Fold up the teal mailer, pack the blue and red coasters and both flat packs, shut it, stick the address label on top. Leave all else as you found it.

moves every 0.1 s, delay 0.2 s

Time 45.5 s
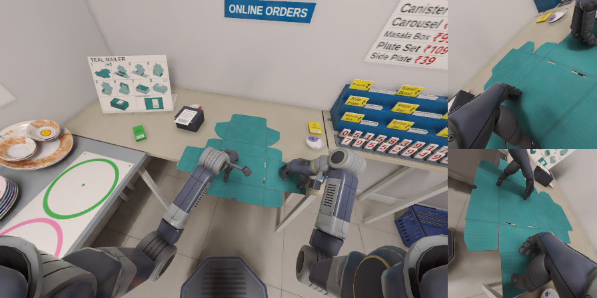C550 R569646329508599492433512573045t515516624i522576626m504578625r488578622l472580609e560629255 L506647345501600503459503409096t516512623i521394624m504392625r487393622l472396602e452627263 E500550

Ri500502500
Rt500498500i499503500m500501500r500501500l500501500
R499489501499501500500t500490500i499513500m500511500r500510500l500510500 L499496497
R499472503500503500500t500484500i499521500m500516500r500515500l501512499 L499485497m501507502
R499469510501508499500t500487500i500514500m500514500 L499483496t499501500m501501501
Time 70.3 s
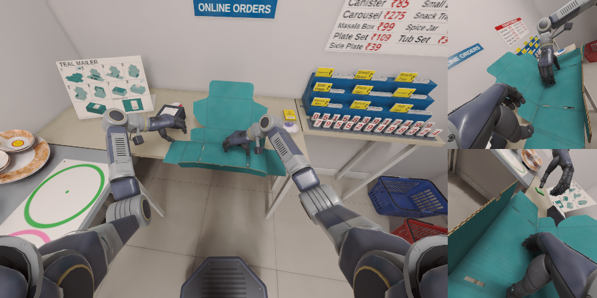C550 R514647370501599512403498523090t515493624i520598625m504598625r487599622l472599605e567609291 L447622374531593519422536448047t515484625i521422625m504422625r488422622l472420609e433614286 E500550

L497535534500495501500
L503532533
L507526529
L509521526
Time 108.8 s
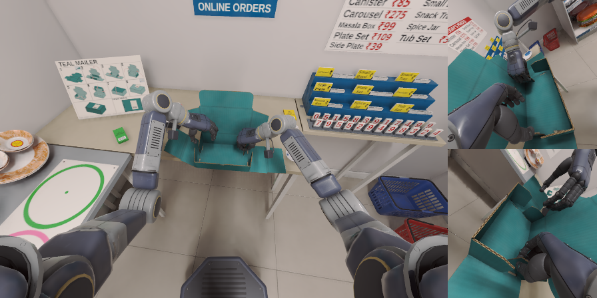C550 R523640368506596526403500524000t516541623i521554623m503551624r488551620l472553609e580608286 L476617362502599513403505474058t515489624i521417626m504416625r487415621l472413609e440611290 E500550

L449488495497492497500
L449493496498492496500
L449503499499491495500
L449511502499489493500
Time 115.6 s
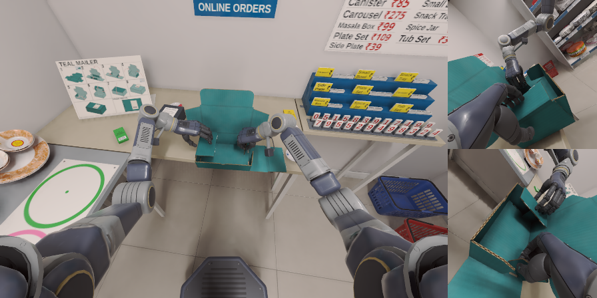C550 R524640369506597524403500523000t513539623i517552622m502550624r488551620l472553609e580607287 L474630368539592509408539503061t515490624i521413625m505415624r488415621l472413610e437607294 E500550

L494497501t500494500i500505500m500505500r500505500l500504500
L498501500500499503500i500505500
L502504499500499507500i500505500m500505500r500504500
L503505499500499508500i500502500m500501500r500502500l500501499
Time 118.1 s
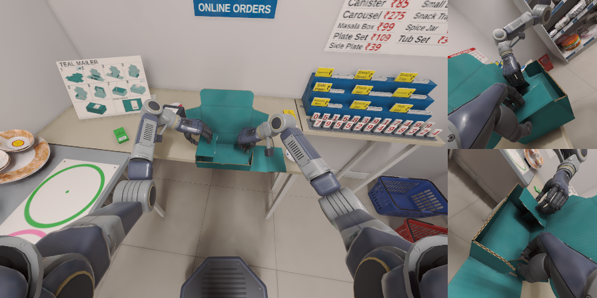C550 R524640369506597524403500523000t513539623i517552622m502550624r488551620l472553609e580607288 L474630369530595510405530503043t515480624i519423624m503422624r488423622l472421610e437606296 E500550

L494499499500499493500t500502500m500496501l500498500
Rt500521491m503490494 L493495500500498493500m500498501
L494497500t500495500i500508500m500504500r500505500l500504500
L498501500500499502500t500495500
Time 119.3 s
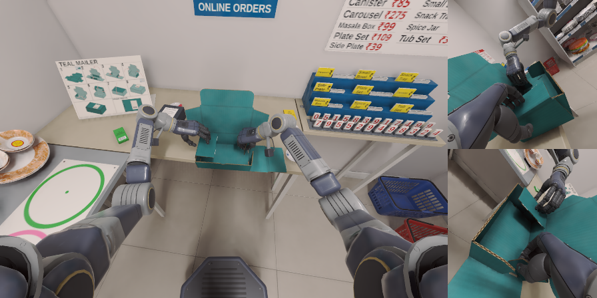C550 R524640368506597524403500523000t513539623i517552622m502550624r488551620l472553609e580607287 L473631368535593510406535499048t515482624i521419625m504419624r488420622l472418609e437608293 E500550

L508518497499503511500t499506502i501499501m500498502r500505500l500505500
L506522496498502511500t500496500i501501501m500498501
L505526496498502511500t501488498i501504501m500501500r500502500l500502500
L503529497498501511500t501486497i501504501r500502500l500502500
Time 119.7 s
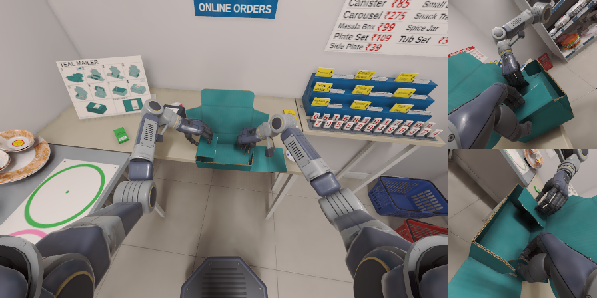C550 R524640369506597524403500524000t513539623i517552622m502550624r488551620l472553609e580607287 L475630369526596511403526502039t515478624i520424624m504425624r488422622l472420609e438606295 E500550

L503531497498500510500t501489497r500502500
Lt500491498i502502502m500501500
L502531497t500493499
Li502501503
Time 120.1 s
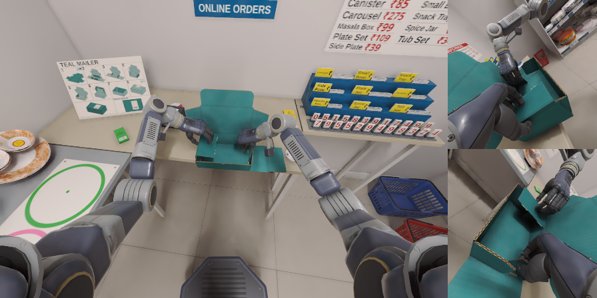C550 R524640369506597524403500524000t513539623i517552622m502550624r488551620l472553609e580607288 L475630370519598511402519503038t515477624i519425623m504424624r488427622l472425609e438606297 E500550

Lt500493499m500500501
L501529496498499506500t500494499i501500503
L501525496499497502500t500499500i501498503m500498501r500497500l500497500
L500521496500495500500t500506500i501496502m500497501r500494500l500494500
R500504500 L500516496501494498500t501508500r500494500l500494500
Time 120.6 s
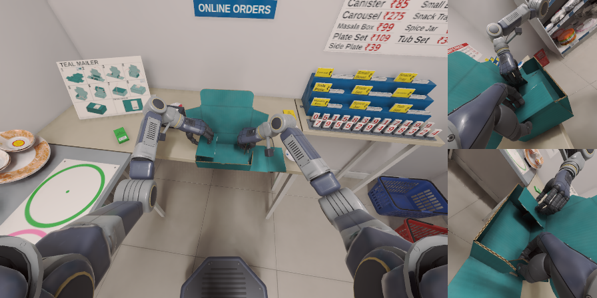C550 R524640369506597524403500524000t513539623i517552622m502550624r488551620l472553609e580607288 L475630369519597512402519503039t515478624i519425623m504424624r488427622l472425609e438606296 E500550

R500503500 L501512496502494497500i502495502r500496500
R501502500 L501506497502494496500
R501502499 L500501497503494496500i502498502
L500496497504493495500m501499501
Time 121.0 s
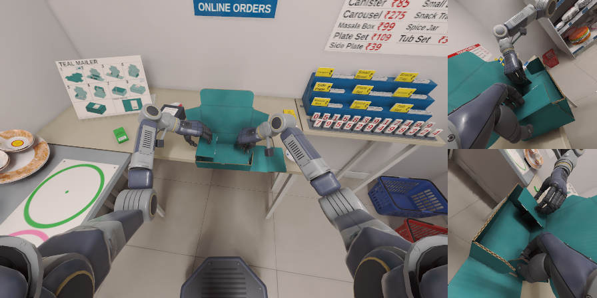C550 R524640369506597523403500524000t513539623i517552622m502550624r488551620l472553609e580607287 L474630368526595516404527496047t515484624i519423624m504421625r488421622l472419610e438611290 E500550

L499494497503495495500
L499497498501498497500
Li500501500
Li500502499
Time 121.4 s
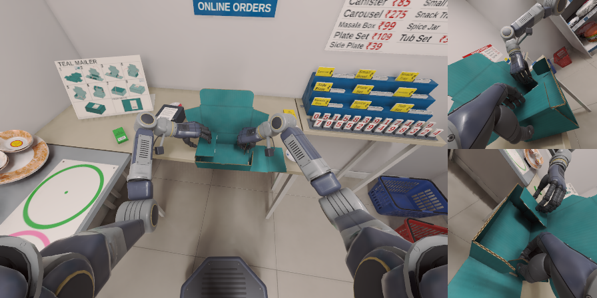C550 R524639368506597523403500523000t513539623i517552622m502550624r488551620l472553609e580607286 L474629366533591523408537488052t515486624i521419626m504420626r488420622l472419610e439616283 E500550

hold
L500500499i500502499
Li500502500
Li500502500
L499501499i500502500
hold
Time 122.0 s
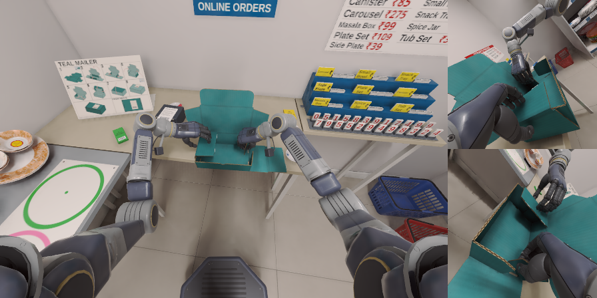C550 R524640368506597523403500523000t513539623i517552622m502550624r488551620l472553609e580607286 L474629366534591523408537488051t515486624i522420625m505420626r488420622l472419610e439616283 E500550

Li500502500
hold
L500500498500499501500t500504500i499498500m499496500r500495500l500495500
L501500496500493504500t500505500i499496500m499495500r500494500l501496500
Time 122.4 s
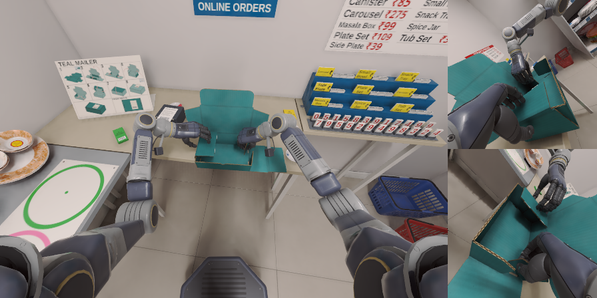C550 R524640368506597523403500523000t513539623i517552622m502550624r488551620l472553609e580607286 L474629366534591524408537488051t515486624i521420625m505420626r488420622l472419610e439616283 E500550

R500503499 L502500494500487507500i500496500l500496500
L502499493500484508500i500496500
R500504499 L502498493499484507500
L502499493499484507500
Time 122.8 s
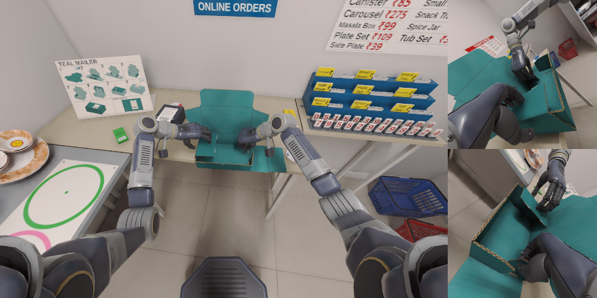C550 R524640368506597523403500523000t513539623i517552622m502550624r488551620l472553609e580607286 L474629365524593527408531475060t515490624i521416625m504415626r488415622l472413610e440619279 E500550

L501499494500484508500t500504500i500496500m500496500r500496500l500497499
L501499494500486508500t500510500i500488499m500490499r500490500l500491497
L501499494499487506500i500488499
L502499495499489505500t500506500i501491499
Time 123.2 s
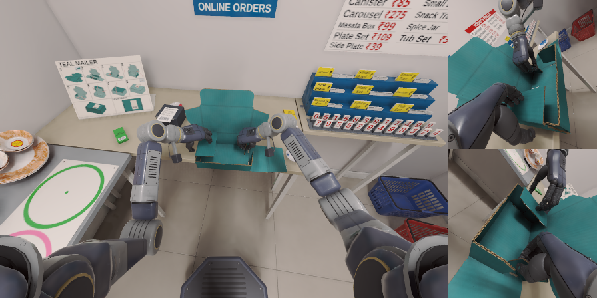C550 R523640368506597523403500523000t513539623i517552622m502550624r488551620l472553609e580607286 L474628362506595530414520453066t515493624i521412625m504413626r488412622l472411609e442623273 E500550

L502498496498491505500i501496500
L502499495498491505500
L501499495498491505500i500501500
L501499495498492505500i500503501
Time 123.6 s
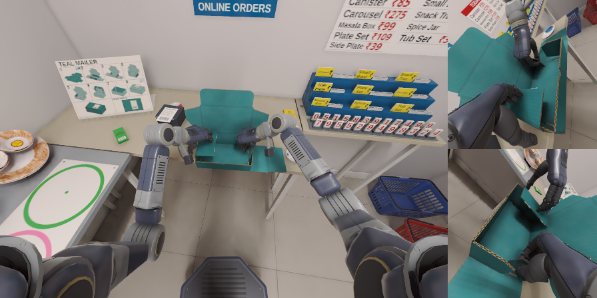C550 R523640368506597523403500523000t513539623i517552622m502550624r488551620l472553609e580607286 L474628360493596528422512438084t515501624i521400625m504405625r488405622l472404607e444624270 E500550

L501499495498492505500i500504501
L501499495498491505500i500505501
L501499495499491505500t500505500i500500501m500495501r500495500l500496498
L502500495500491504500t500509499i500496500m500491500r500492500l500493497
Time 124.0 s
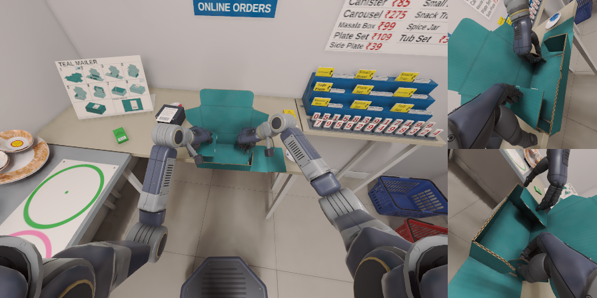C550 R523640368505597523403500523000t513539623i517552622m502550624r488551620l472553609e580607286 L474627358483596524431505428083t515501624i521401625m504405625r488405622l472404607e446624270 E500550

L502501495501490502500i500495499r500493500
L503501494502490501500i500496499r500496500
L503501494503490501500t500501500i500497499
L503501495503490501500
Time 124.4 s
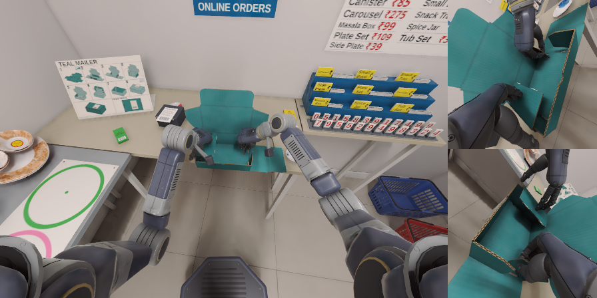C550 R523640368505597523403500523000t513539623i517552622m502550624r488551620l472553609e580607286 L475627356475595521442503419096t515509624i521398625m503397625r488397622l472398603e447625269 E500550

L503502494503490501500
L503501494503490501500i500501500
L502501494503490501500t500498501i500504502m501502501r500502500l500501501
L502503495506492500500i500506502
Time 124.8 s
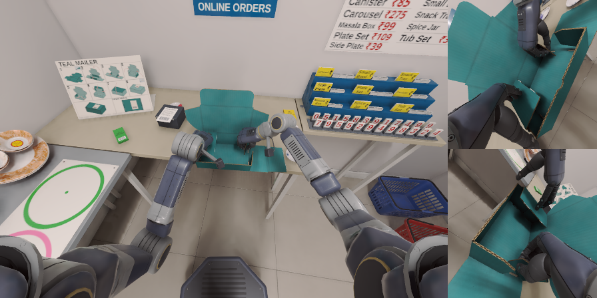C550 R523640368505597523403500523000t513539623i517552622m502550624r488551620l472553609e580607286 L476627353471593521455506411096t515510624i521394624m503397625r488396622l472397603e449626266 E500550

L502505497509494499500i500506502
L502507497511495499500i500506502
L501507498512496500500t500496500i500507501m500503499r500504500l500503502
L501506499509498500500t500495500i500505500m500504499r500505500l500504502
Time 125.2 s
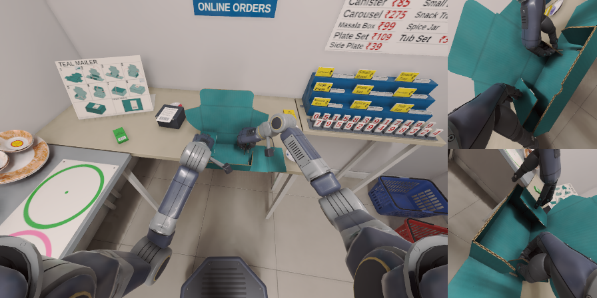C550 R523640368505597523403500523000t513539623i517552622m502550624r488551620l472553609e580607287 L477629352469591528466517407095t515508624i521398625m504399626r488398622l472399604e449628260 E500550

L501504500506499500500t500496500m500505500r500505500
L501503501504501501500t500497500i500504500m500504501r500504500l500502501
L501502502503502501500t500496501i500502501l500502501
L500501502502502501500t500488501i500506501m500503500
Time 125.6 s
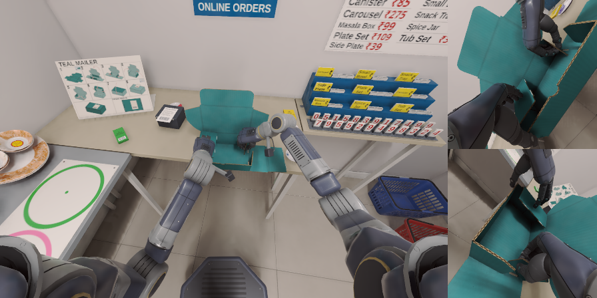C550 R523640368505597523403500523000t513539623i517552622m502550624r488551620l472553609e580607287 L478630352468587538469528409086t515503624i521402625m504403625r488403622l472403606e447630252 E500550

L500501502502502501500t501478500i500511501m500506499r500504500l500504502
L500502503502502501500t502468498i500516501m500508499
L500502502501502501500
L500501502500502502500t501479495i501516498m500511499r500505500l500504501
